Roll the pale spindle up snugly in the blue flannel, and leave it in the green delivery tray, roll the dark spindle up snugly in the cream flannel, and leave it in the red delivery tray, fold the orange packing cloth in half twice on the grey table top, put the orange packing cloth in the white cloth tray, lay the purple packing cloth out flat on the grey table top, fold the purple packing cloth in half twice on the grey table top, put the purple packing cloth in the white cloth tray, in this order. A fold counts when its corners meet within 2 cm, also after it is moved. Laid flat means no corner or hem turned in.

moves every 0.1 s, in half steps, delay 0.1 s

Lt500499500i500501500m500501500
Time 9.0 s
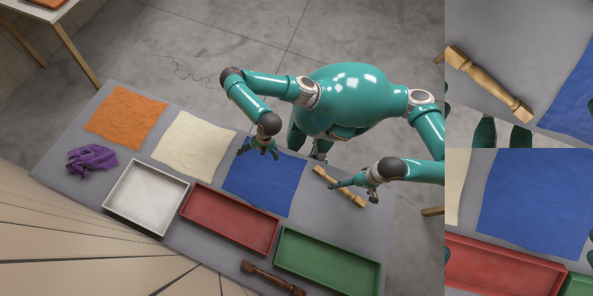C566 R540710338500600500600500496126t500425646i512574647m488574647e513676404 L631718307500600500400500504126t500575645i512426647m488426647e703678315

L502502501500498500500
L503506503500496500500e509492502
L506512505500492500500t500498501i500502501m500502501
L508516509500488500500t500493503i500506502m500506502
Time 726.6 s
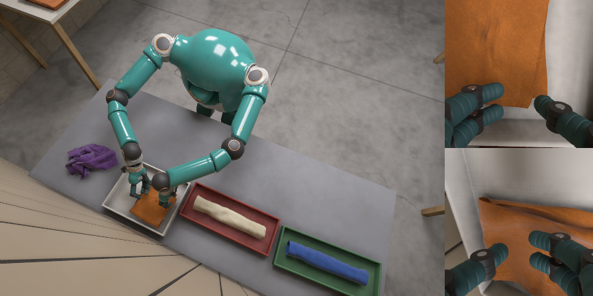C566 R413762312498586449537548579019t500481645i512517646m488517647e386718409 L448765307497600497545504589028t500523645i512478646m488478646e516707344

R489500520503502503500 L500500503505496494500i500499500
R494500511
R497500503
hold
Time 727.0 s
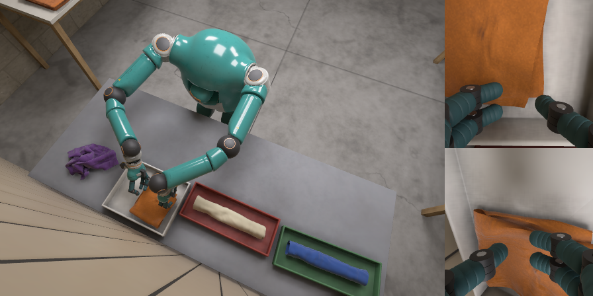C566 R411762315496587450537547580020t500481645i512518647m488518647e383718411 L448765307501600500542500591030t500524645i512477646m488477647e511706345

hold
L502504501499496502500
L502508504495490503500t500499500
L501508506492488504500i500501500m500501500
L499508504493488502500i500499500m500501500
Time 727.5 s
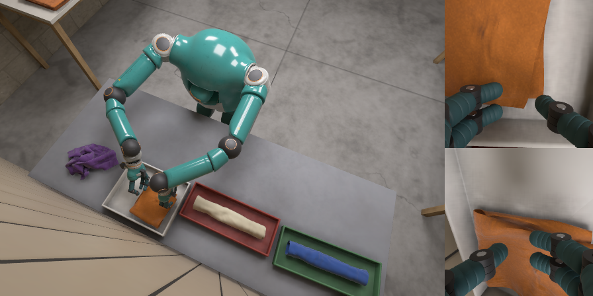C566 R411762315496587450537547580020t500481645i512518647m488518647e383718411 L448766307500600498539502592030t500524645i512477646m488477647e513707345

L499510504495488503500t500496499i500502499m500503499
L502508504495488503500t500499500i500499500m500500501
L502506504493490502500i500501500m500500501e515498494
L502508504493490502500
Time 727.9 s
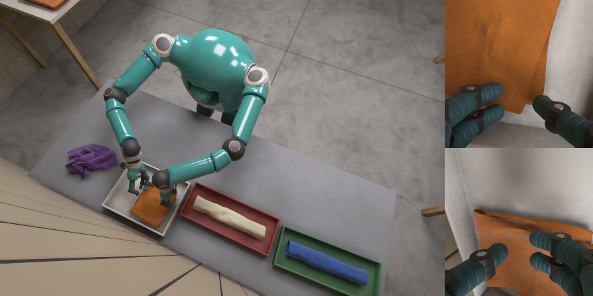C566 R411762315496587450537547580020t500481645i512518647m488518647e383718411 L448767308498600494532506595026t500522645i512478646m488479646e517708344

Lt500501500m500500499
L500502500
hold
hold
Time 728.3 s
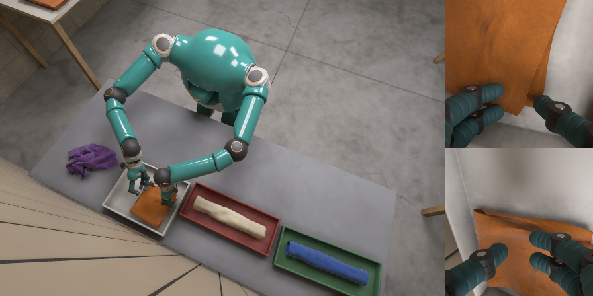C566 R411762315496587450537547580020t500481645i512518647m488518647e383718411 L448768309497599490527510596027t500522645i512478646m488478646e519708343

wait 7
L500502500
L500504500
L500504500
L500504500
L500504500
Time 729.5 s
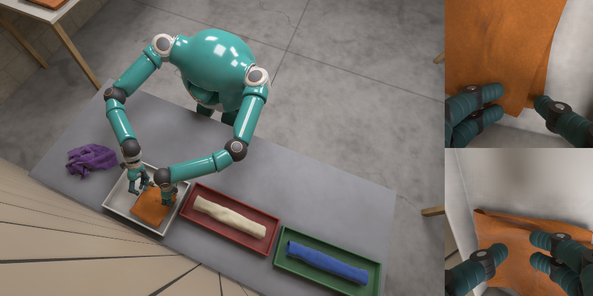C566 R411762315496587450537547580020t500481645i512518647m488518647e383718411 L448769309497599490527510596027t500523645i512478646m488478646e518709343

L500506500
hold
L500504500
L500504500
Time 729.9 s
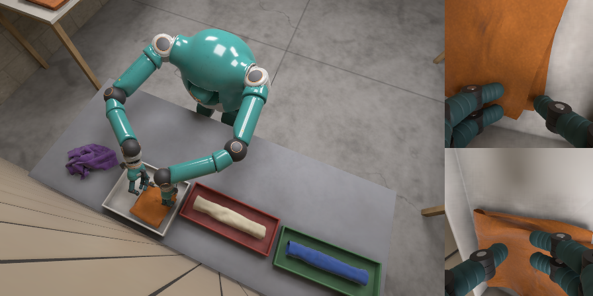C566 R411762315496587450537547580020t500481645i512518647m488518647e383718411 L448770309497599490527510596027t500523645i512478646m488478646e518709343

L500506500
hold
L500504500
Lt500498500i500501500m500501500
L500500500t500495499i500503500m500503500
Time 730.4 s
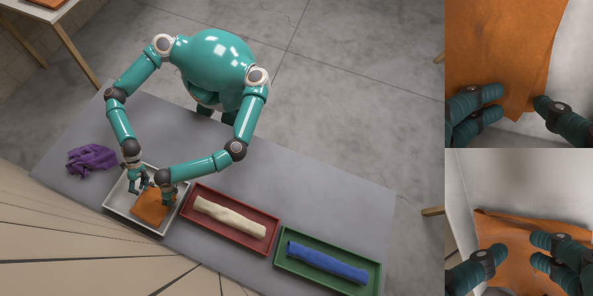C566 R411762315496587450537547580020t500481645i512518647m488518647e383718411 L448771309497599490527510596027t500522645i512478646m488478646e518710343

Lt500494498i500504499m500504499
Lt500495498i500504499m500504499
Lt500496499i500504499m500504499
hold
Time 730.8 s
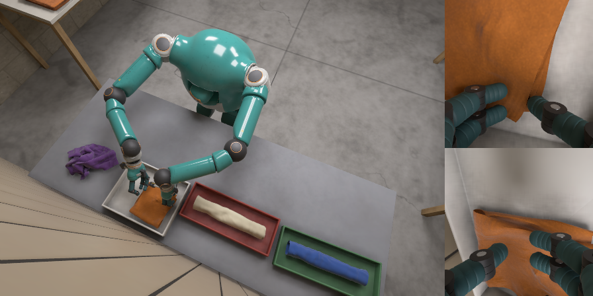C566 R411762315496587451537547580020t500481645i512518647m488518647e383718411 L448771309497599490527510596017t500516643i512482645m488482645e518710343

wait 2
Lt500500501
Li500500501m500500501
L500496500t500503501i500498501m500498501
L500494500t500507501i500495501m500495501
L500494500t500508501i500495501m500494501
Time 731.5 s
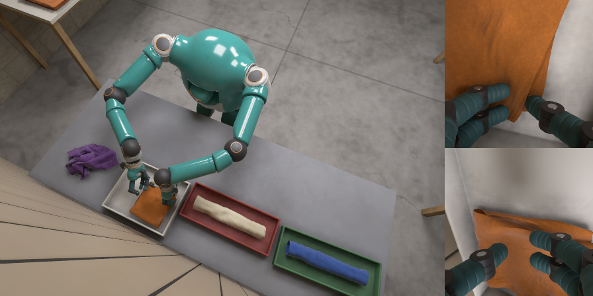C566 R411762315496587450537547580020t500481645i512518647m488518647e383718411 L448771309497599490527510596014t500515644i512483646m488484646e518709343

L501494498t500507501i500495501m500495501
L501494498500498500500
L500496497t500503500i500497500m500497500
L498498496t500502500
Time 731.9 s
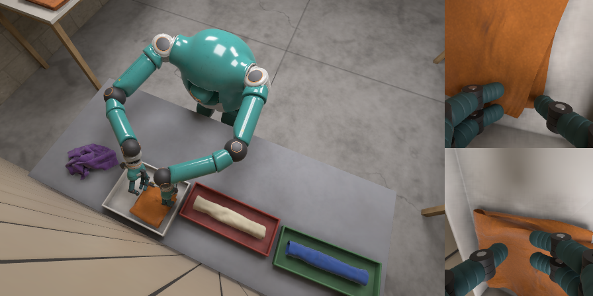C566 R411762315496587450537547580020t500481645i512518647m488518647e383718411 L448769308497599490526510596028t500524645i512478647m488478647e518709343

L498498496
Li500499500
hold
hold
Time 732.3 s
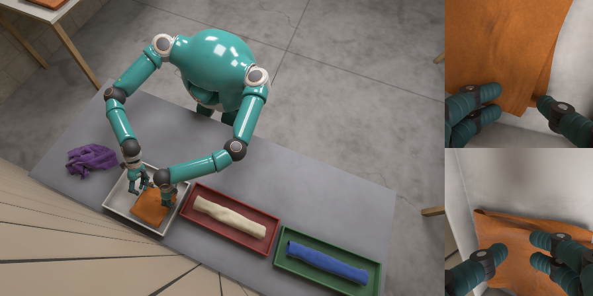C566 R411762315496587450537547580020t500481645i512518647m488518647e383718411 L448769308497599490526510596032t500525645i512476647m488476647e518709343

hold
hold
L500500503
hold
L500500500
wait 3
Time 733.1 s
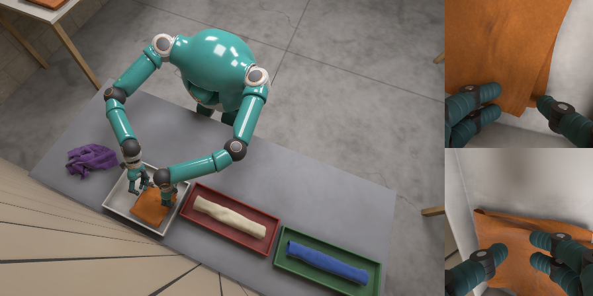C566 R411762315496587450537547580020t500481645i512518647m488518647e383718411 L448769308497599490526510596032t500525645i512476647m488476647e518709343

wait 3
L500502500
L500504500
hold
L500504500
L500504500
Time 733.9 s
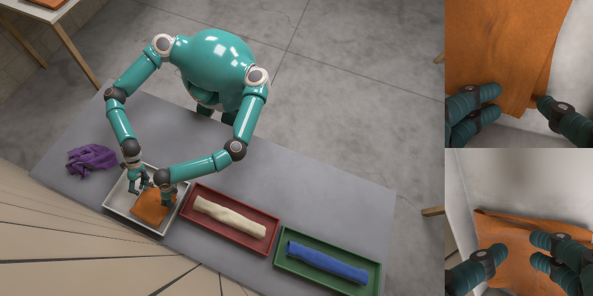C566 R411762315496587450537547580020t500481645i512518647m488518647e383718411 L448769308497599490526510596032t500525645i512476647m488476647e518709343

L500504500
L500504500
hold
hold
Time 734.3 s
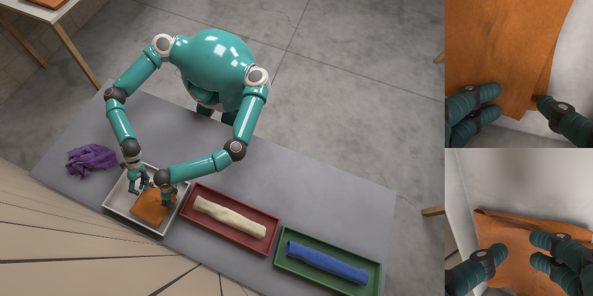C566 R411762315496587450537547580020t500481645i512518647m488518647e383718411 L448770308497599490526510596032t500525645i512476647m488476647e518709343

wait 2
L500502500
L500504500
L500506500
L500506500
hold
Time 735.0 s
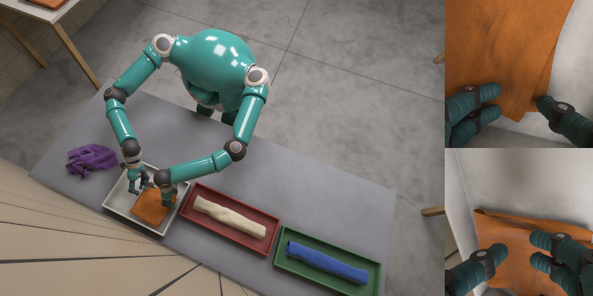C566 R411762315496587450537547580020t500481645i512518647m488518647e383718411 L448771308497599490526510596032t500525645i512476647m488476647e518710343

L501506498
hold
hold
L500504500t500501501
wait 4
Lt500502501
hold
Li500499500
hold
hold
Li500501500
Li500501500
Li500501500
Lt500503500i500499500
hold
hold
hold
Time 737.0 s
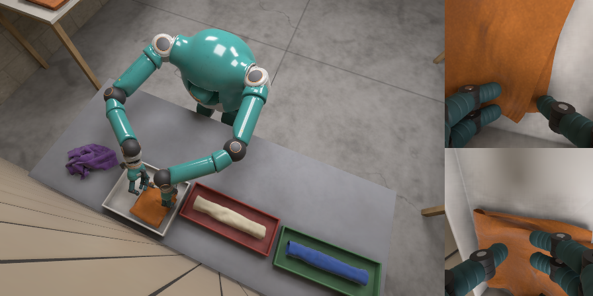C566 R411762315496587450537547580020t500481645i512518647m488518647e383718411 L448771308497599490526510596033t500526645i512475646m488476647e518710343

L500506500501500498500t500502501
hold
L500504500
hold
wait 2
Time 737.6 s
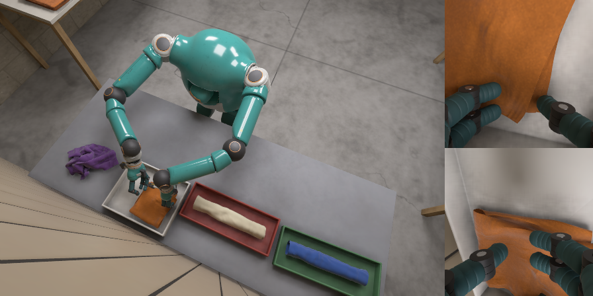C566 R411762315496587450537547580020t500481645i512518647m488518647e383718411 L448771308498600491526509596033t500526645i512476646m488476647e517710344

hold
Lt500499500i500501500m500502500
L502506501t500495499i500504499m500504499
Lt500493498i500505499m500505499
L502506501i500505499m500505499
L500504503t500496499
L502504504t500497500i500504500m500503500
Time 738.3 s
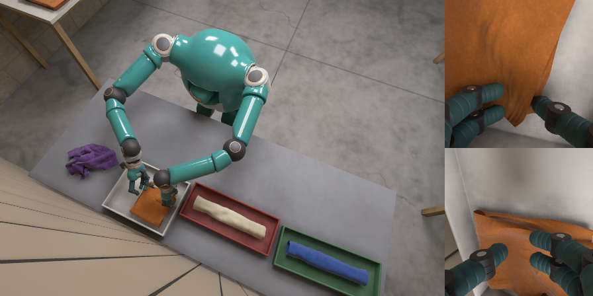C566 R411762315496587450537547580020t500481645i512518647m488518647e383718411 L448771308497600491526510596024t500520644i512478646m488480646e517710344

hold
L502504504t500497500i500504500m500502500
L502506504i500505499m500503499
L502506504
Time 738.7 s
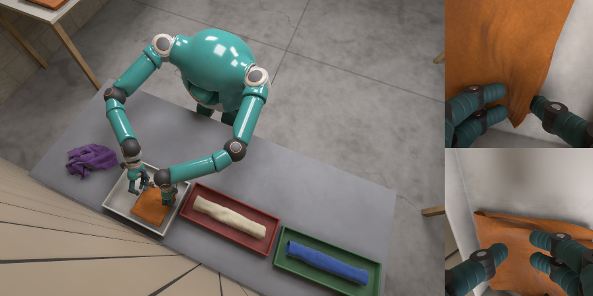C566 R411762315496587450537547580020t500481645i512518647m488518647e383718411 L448771309497600491526510596020t500518644i512480646m488482646e518710343

Lt500499500i500503500m500501500
Lt500501501
Lt500502501i500501501m500499501
L502506501
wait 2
L500502500
